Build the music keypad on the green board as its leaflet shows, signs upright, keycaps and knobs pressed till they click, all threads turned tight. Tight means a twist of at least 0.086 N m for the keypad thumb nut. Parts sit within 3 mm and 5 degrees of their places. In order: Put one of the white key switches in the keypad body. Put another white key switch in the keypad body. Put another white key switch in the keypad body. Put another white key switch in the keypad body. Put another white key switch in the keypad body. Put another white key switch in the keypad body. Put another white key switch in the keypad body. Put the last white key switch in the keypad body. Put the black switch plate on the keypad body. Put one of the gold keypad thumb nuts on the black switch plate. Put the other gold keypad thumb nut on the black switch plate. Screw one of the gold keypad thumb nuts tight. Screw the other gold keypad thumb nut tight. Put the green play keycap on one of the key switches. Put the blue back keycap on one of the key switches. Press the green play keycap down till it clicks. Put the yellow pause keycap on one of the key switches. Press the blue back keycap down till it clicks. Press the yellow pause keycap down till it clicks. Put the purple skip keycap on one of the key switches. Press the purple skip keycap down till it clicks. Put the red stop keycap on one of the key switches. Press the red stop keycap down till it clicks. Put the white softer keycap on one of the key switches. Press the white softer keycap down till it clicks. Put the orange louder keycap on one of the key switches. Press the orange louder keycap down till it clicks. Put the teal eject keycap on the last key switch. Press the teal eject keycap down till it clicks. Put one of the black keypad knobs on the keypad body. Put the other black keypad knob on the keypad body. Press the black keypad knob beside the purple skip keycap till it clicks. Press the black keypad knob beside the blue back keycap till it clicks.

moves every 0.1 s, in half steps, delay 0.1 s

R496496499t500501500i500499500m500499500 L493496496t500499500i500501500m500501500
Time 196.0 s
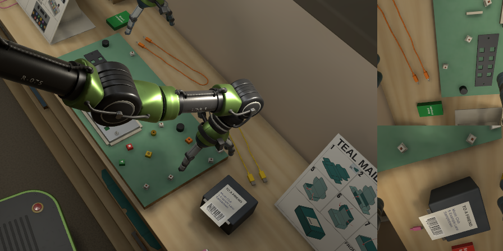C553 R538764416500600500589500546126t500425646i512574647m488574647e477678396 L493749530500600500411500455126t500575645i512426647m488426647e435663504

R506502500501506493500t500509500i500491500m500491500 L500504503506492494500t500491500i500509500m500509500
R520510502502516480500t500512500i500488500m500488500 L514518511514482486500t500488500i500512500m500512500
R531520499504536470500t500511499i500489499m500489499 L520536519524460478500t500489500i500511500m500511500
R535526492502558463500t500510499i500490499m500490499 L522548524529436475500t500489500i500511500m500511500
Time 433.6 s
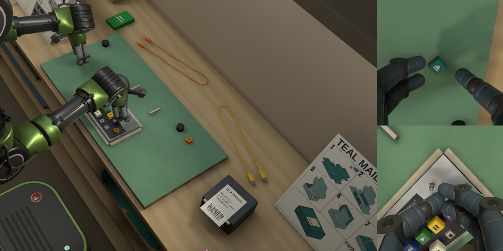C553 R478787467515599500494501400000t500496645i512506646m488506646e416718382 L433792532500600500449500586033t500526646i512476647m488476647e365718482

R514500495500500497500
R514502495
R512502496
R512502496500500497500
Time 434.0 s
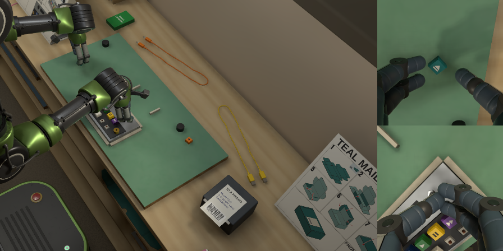C553 R481787466516599501494502400000t500496645i512506646m488506646e416718383 L433792532500600500449500586033t500526646i512476647m488476647e365718482

R511500494
R512500493
R512500493499500498500
R512500496
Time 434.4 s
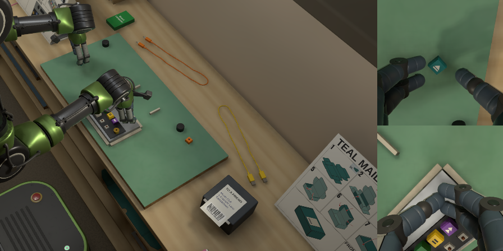C553 R483787465517599501494502400000t500496645i512506646m488506646e416718383 L433792532500600500449500586033t500526646i512476647m488476647e365718482

R512500496500500497500
R512502496
R514502495500500497500
R514502495
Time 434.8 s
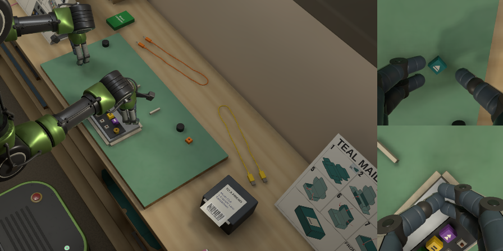C553 R485788465518598501494502400000t500496645i512506646m488506646e417718384 L433792532500600500449500586033t500526646i512476647m488476647e365718482

R512500496
R512500496500500497500
R512500496
R514500495
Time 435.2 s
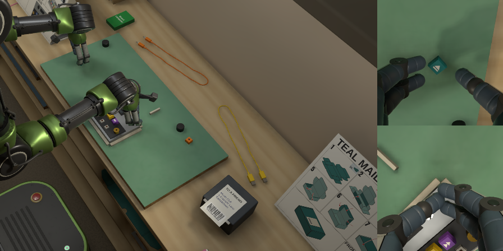C553 R487788464519598501494502400000t500496645i512506646m488506646e417718385 L433792532500600500449500586033t500526646i512476647m488476647e365718482

R512500496499500498500
R512500496
R512502496500500497500
R514502495500500497500
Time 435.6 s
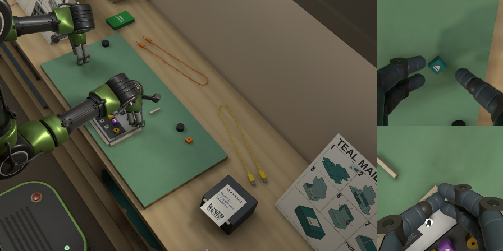C553 R490788464520598500494501400000t500496645i512506646m488506646e418718386 L433792532500600500449500586033t500526646i512476647m488476647e365718482

R512502496
R512500496
R511500494500500497500
R514500495
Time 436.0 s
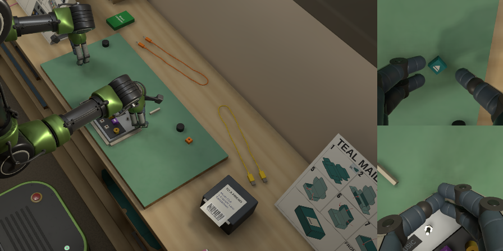C553 R492789463521598500494502400000t500496645i512506646m488506646e418718386 L433792532500600500449500586033t500526646i512476647m488476647e365718482

R512500496
R512500496499500498500
R512500496
R514500495500500497500
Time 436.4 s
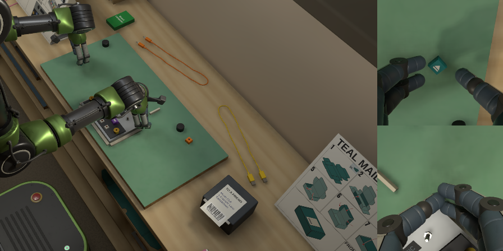C553 R495789463522598501494502400000t500496645i512506646m488506646e419718387 L433792532500600500449500586033t500526646i512476647m488476647e365718482

R514502495500500497500
R514502495
R512502496
R512500496500500497500
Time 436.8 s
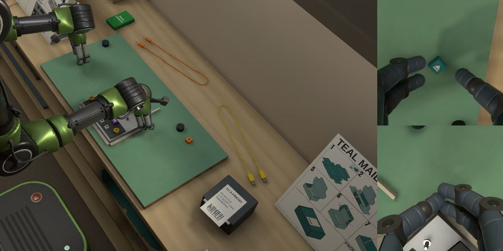C553 R498789462523597500494502400000t500496645i512506646m488506646e420718388 L433792532500600500449500586033t500526646i512476647m488476647e365718482

R512500496
R512500496
R512500496500502497500
R512500496
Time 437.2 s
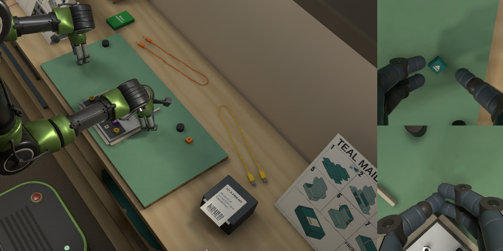C553 R500790461524597501494502400000t500496645i512506646m488506646e421718388 L433792532500600500449500586033t500526646i512476647m488476647e365718482

R514500495
R514500495499500498500
R512502496
R512502496500500497500
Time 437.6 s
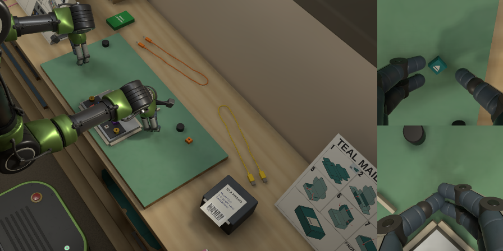C553 R502790461525597500494502400000t500496645i512506646m488506646e421718389 L433792532500600500449500586033t500526646i512476647m488476647e365718482

R511500494500500497500
R512500493
R514500495
R512502496500500497500
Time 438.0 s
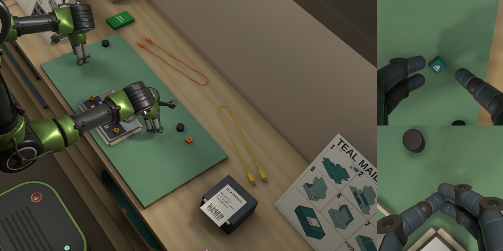C553 R504790460526596500494502400000t500496645i512506646m488506646e422718390 L433792532500600500449500586033t500526646i512476647m488476647e365718482

R512502496
R512500496
R512500496499500498500
R512500496499500498500
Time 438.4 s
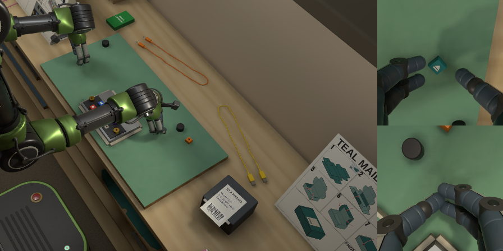C553 R507791459527596500494502400000t500496645i512506646m488506646e423718390 L433792532500600500449500586033t500526646i512476647m488476647e365718482

R512500496500500497500
R514500495500500497500
R512500496
R512502496
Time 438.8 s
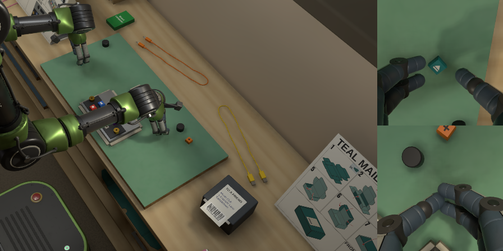C553 R509791459529596500494502400000t500496645i512506646m488506646e424718391 L433792532500600500449500586033t500526646i512476647m488476647e365718482

R512502496500500497500
R512500496
R514500495
R512500493499500498500
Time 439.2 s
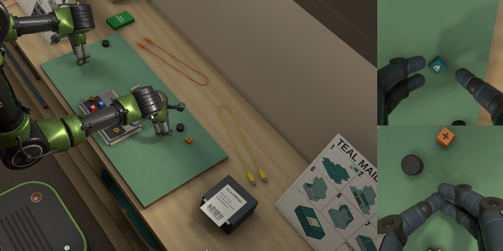C553 R512791458530595500494502400000t500496645i512506646m488506646e426718392 L433792532500600500449500586033t500526646i512476647m488476647e365718482

R511500494
R512500496500500497500
R512500496500500497500
R512500496
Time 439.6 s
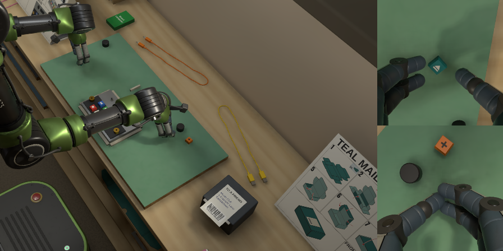C553 R514792458530595500494502400000t500496645i512506646m488506646e426718392 L433792532500600500449500586033t500526646i512476647m488476647e365718482

R512500496500500497500
R512502496
R514502495
R514500495499500498500
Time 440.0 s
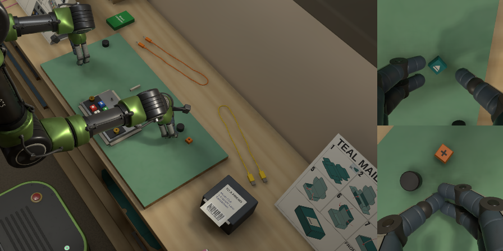C553 R516792457532595500494502400000t500496645i512506646m488506646e427718393 L433792532500600500449500586033t500526646i512476647m488476647e365718482

R514500495
R512500496500500497500
R512500496500500497500
R512500496
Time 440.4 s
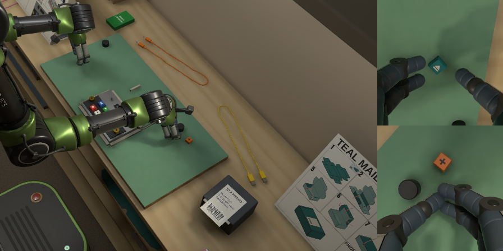C553 R519792456532595500494502400000t500496645i512506646m488506646e429718394 L433792532500600500449500586033t500526646i512476647m488476647e365718482

R512500496
R512502496500500497500
R512500496
R512500496
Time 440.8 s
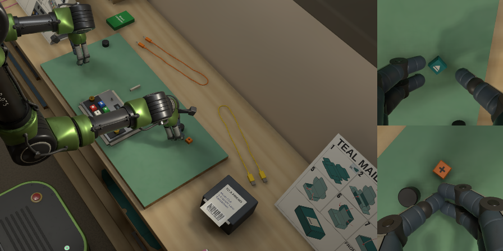C553 R521793456534594500494502400000t500496645i512506646m488506646e430718395 L433792532500600500449500586033t500526646i512476647m488476647e365718482

R512500496499500498500
R512502496499500498500
R512500496
R512500496500500497500
